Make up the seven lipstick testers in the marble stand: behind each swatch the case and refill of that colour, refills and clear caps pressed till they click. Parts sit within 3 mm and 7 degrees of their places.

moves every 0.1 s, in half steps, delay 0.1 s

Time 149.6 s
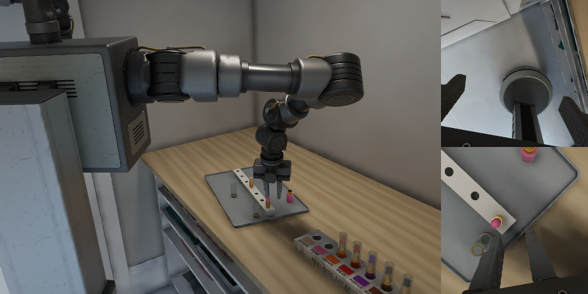C522 R536649507505599516596500472027e567546454 L357563590500600500599500489110e322483539

R485502518
hold
hold
hold
hold
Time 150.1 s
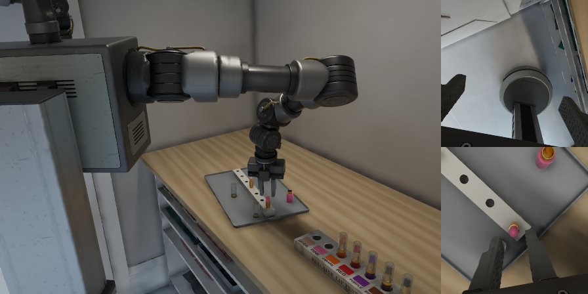C522 R533649510505598517596500471027e566548461 L357563590500600500599500489110e322483539

hold
R501510506
R502522511e499504516
R503536509e498506522
R503540505e496510520
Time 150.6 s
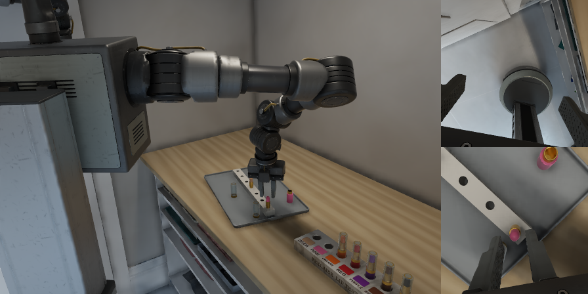C522 R533652511505598517596500471027e566548462 L357563590500600500599500489110e322483539

R502536500
R500526500
R498516498
R498508500
hold
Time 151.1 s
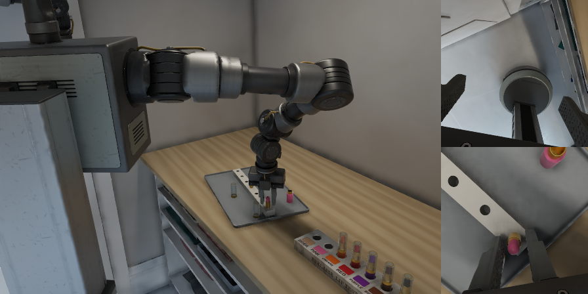C522 R533659512505598517596500471027e565551466 L357563590500600500599500489110e322483539

R500502500
hold
R500500500500500500473
hold
hold
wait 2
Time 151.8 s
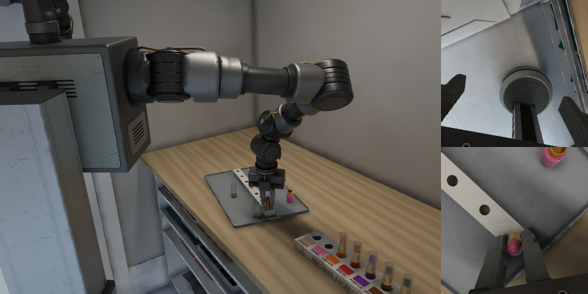C522 R533659512505598517596500471015e565551466 L357563590500600500599500489110e322483539

hold
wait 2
R500476498
R500450500
R506418503500506500500
R514408513500510500500
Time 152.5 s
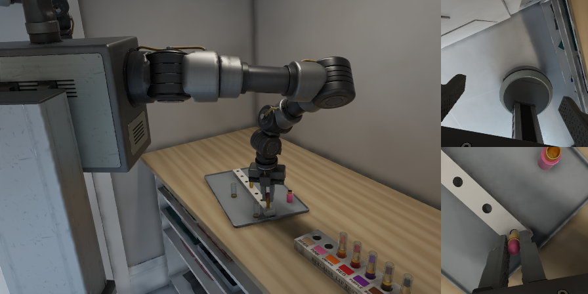C522 R533653512505598517596500471014e565549464 L357563590500600500599500489110e322483539

R543430532500514500500
R568468551500514500500
R584502562498514500500
R580516561500512500500
R566518551500512500500
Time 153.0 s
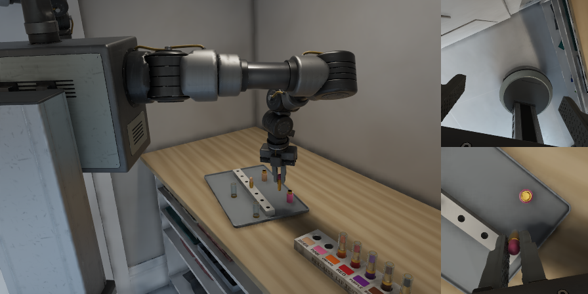C522 R546643521506599516592500461014e566545462 L357563590500600500599500489110e322483539

R548512537500512498500
R525504519500510498500
hold
hold
hold
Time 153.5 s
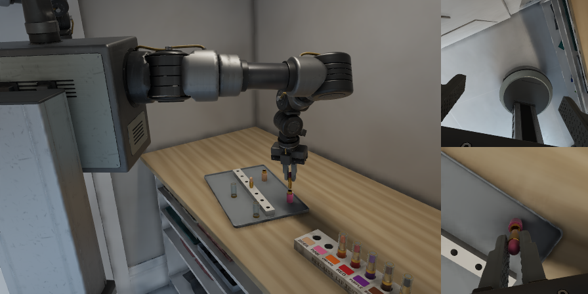C522 R554645527508599515589500454014e565546466 L357563590500600500599500489110e322483539

R500500500
R500502502
R500508502
R500514502
R500518500
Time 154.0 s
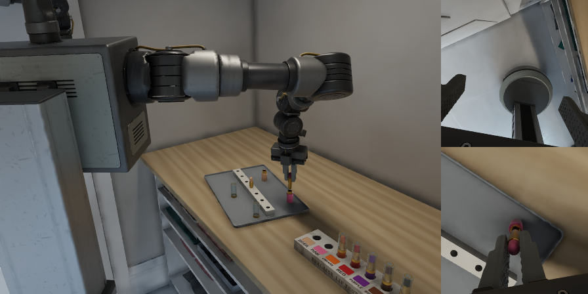C522 R554646527508599515589500454014e565546467 L357563590500600500599500489110e322483539

R500522500
R500528500
R500532500
R500528500
R500524500
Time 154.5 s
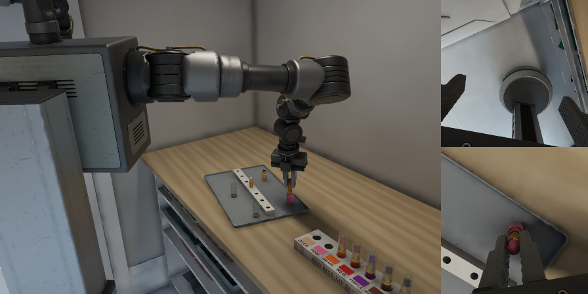C522 R554652528508599515589500454014e565548469 L357563590500600500599500489110e322483539

R498524498e499502508
R498522498
R500526498
R502526500
hold
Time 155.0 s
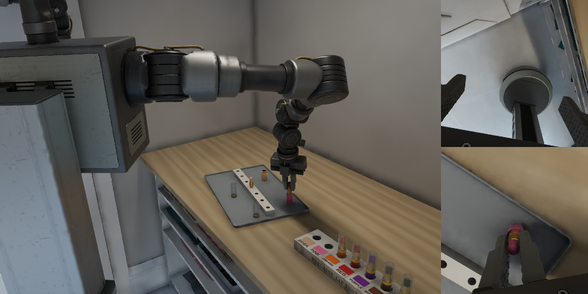C522 R554655528509598516589499454014e564549470 L356562590500600500599500489110e322483539

R502520498
R502508498
R502494498
R502480498
R500474498
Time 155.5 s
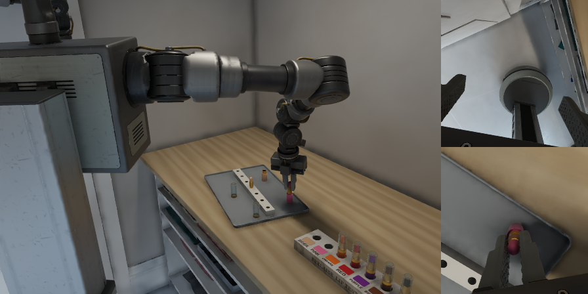C522 R554654528508598515589500454014e564549470 L357563590500600500599500489110e322483539

R498478500
hold
hold
hold
hold
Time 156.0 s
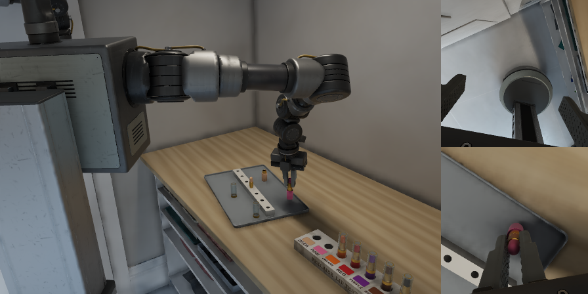C522 R554651527508599515589500454014e565548469 L357563590500600500599500489110e322483539

hold
hold
R498500500
R498512500
R500526500
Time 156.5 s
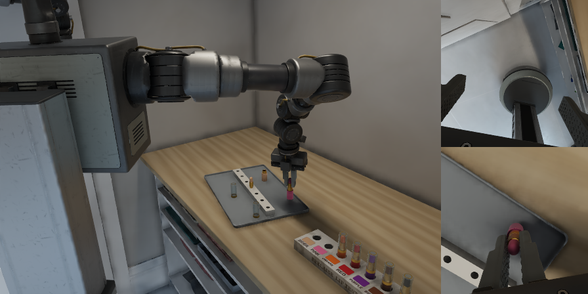C522 R554651528508598515589500454014e565548469 L357563590500600500599500489110e322483539

R500526500
R500516498500500500511
R500504500
hold
hold
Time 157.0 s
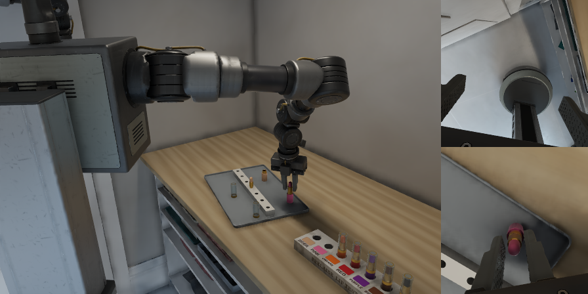C522 R554655527508598515589500454025e564549470 L357563590500600500599500489110e322483539

R500496500
R498476498
R497452495500498500509
R482428487500494500500
R464422475500488500500
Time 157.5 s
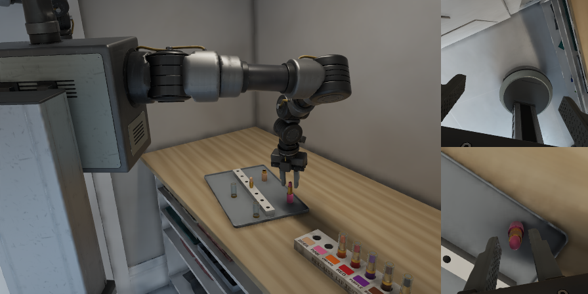C522 R554650527508599515589500455034e565548469 L357563590500600500599500489110e322483539

R440444459500484500500
R422480445500484500500
R410516437500484500500
R410534435500484500500
R415538440500484502500
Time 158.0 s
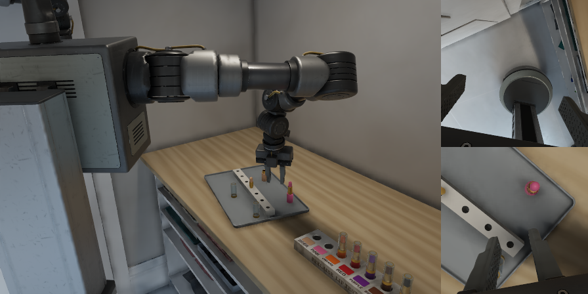C522 R538643516507598517594500466034e566545462 L357563590500600500599500489110e322483539

R422534445500484502500e498512514
R437526456500484502500e498510514
R453514467500484500500
R473506481
R489502492
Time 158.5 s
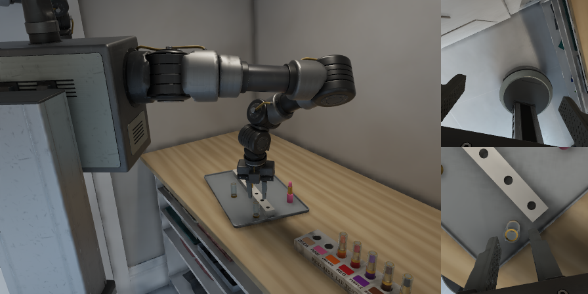C522 R523649506504598517598500478034e565548464 L357563590500600500599500489110e322483539

hold
hold
hold
R501512506
R502526511
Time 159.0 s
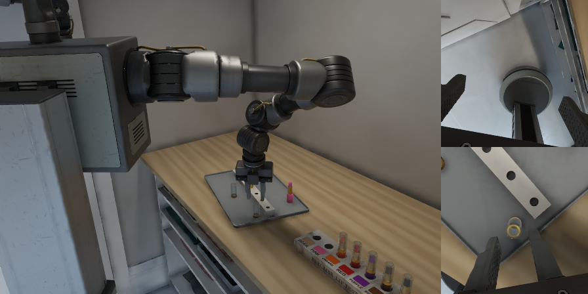C522 R523649505504598517598500479034e565549464 L357563590500600500599500489110e322483539

R503542509
R501548504
R500542500500498500500
R500532500
R500518498
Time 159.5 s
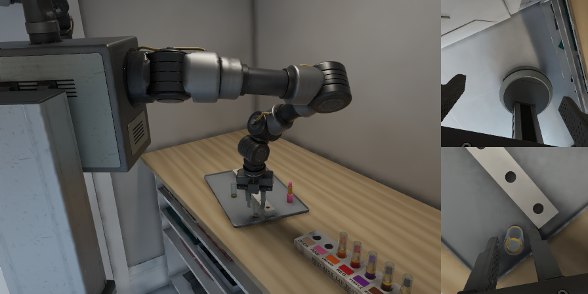C522 R523659507504599517598500479034e564553467 L357563590500600500599500489110e322483539

R500510500
hold
hold
hold
R500500498500500500466
hold
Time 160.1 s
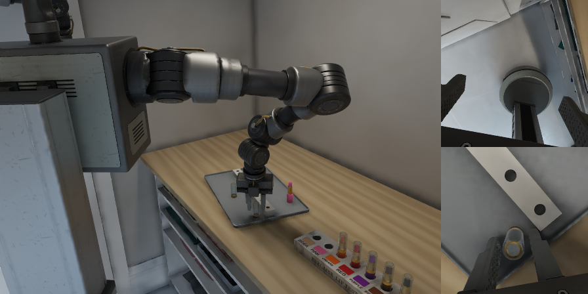C522 R523661507504598517598500480034e564554468 L357563590500600500599500489110e322483539

hold
hold
hold
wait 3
R504478503
R509458508500502500500
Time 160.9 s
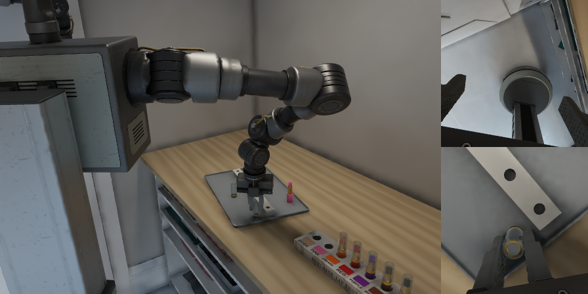C522 R523660507504598517598500480021e564554468 L357563590500600500599500489110e322483539

R527438519500506500500
R545430531500512500500
R564430542500516500500
R571436547500516500500
R574448550500516500500
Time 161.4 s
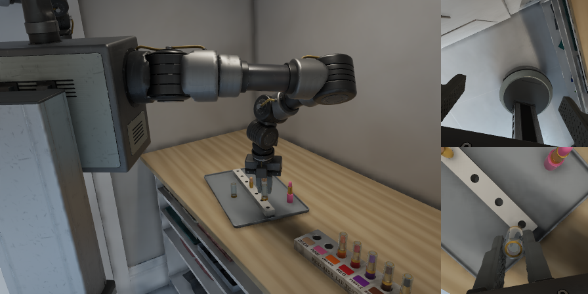C522 R532646513504598517596500472021e566547463 L357563590500600500599500489110e322483539

R578454553500516500500
R578466553500516500500
R574478550500516498500
R560494539500516498500
R545502531500516498500
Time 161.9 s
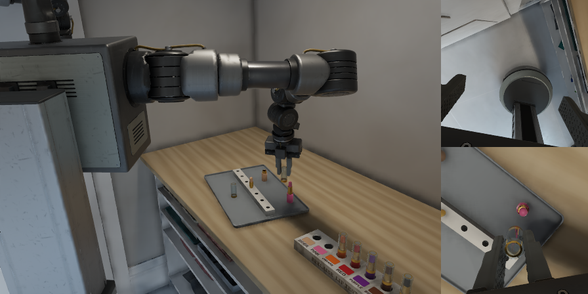C522 R550638524506598516592501460021e566543462 L357563590500600500599500489110e322483539

R525504517
R511502508500506500500
R500500500
hold
hold
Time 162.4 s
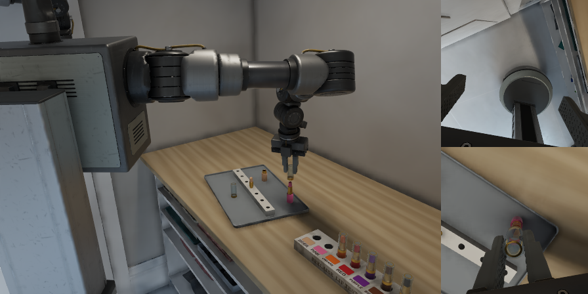C522 R554638527508598516589500454021e566544464 L357563590500600500599500489110e322483539

hold
R500512500
R500524498
R500536498e498506512
R500540498
R500542500
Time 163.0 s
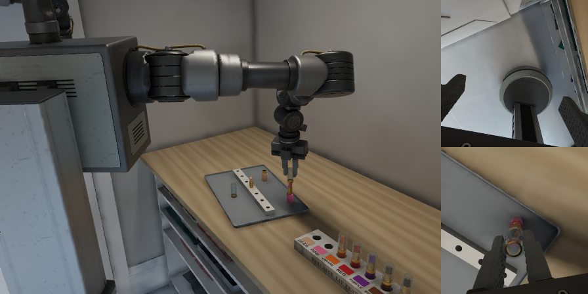C522 R554642527508599515589500454021e566545465 L357563590500600500599500489110e322483539

R500542500
R498536500
R500528500
R500526498
R500526500
